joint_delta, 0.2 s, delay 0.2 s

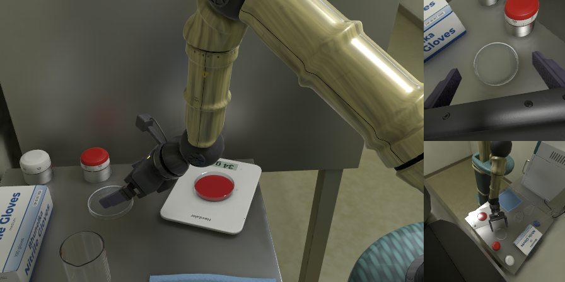R joints 45 56 -5 114 151 43 12, 504 -401 66, 69 -34 -64, -45 -89 -1, 110. Torso joints 778. Camera 376 285 647, -6 -81 -58, -100 7 0

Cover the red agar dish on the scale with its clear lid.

R490518502468509486505500
